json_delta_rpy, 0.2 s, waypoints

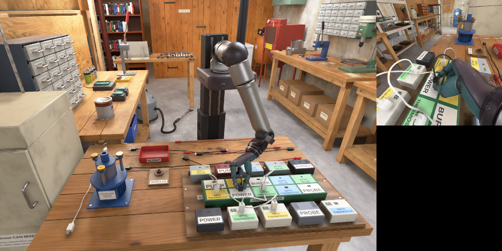R 627 -136 71, 62 -19 -76, -18 -98 11, 2, tips 19 37 123, 18 63 126, 7 45 62, -10 43 56, -22 41 51. Base. Camera 1221 -490 670, -87 21 -45, 25 97 -1

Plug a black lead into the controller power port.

{"arm": {"position": {"x": 0.3, "y": 0.0, "z": 2.7}, "rotation": {"roll": -0.1, "pitch": 0.0, "yaw": 0.0}, "grip": 0.00, "thumb": {"thumb_x": -1.0, "thumb_y": -2.0, "thumb_z": 0.0}, "index": {"index_x": -2.0, "index_y": 2.0, "index_z": 0.0}, "ring": {"ring_x": -0.1, "ring_y": 0.2, "ring_z": -0.1}, "little": {"little_x": 0.6, "little_y": -0.6, "little_z": 0.0}}}
